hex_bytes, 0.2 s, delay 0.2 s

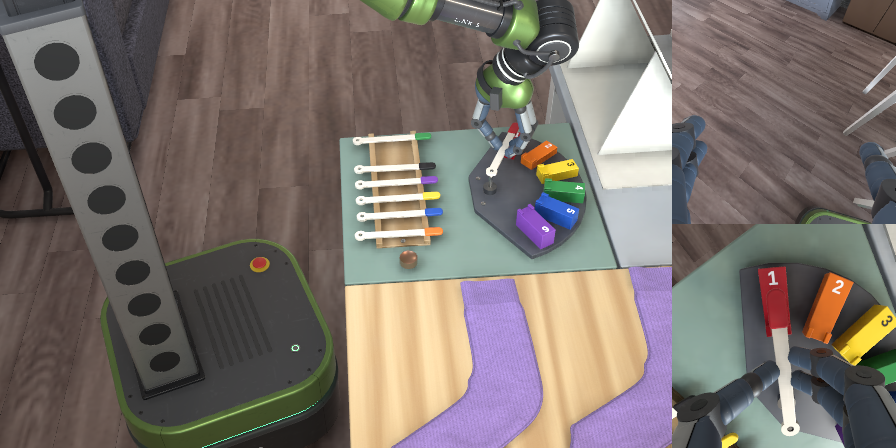R 212 941 1092, 7 100 -3, 89 -8 -44, 7, tips 0 -12 145, 12 12 146, -12 12 146. L -242 789 1700, 60 71 36, 51 0 -86, 126, tips 0 75 145, 12 -74 147, -12 -74 147. Base. Camera 1780, -5 71 70, 100 7 0

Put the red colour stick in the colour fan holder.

8007FE824800800800FFF800800800800800800800800800800800800800800800000800800800800800800800800800800800800
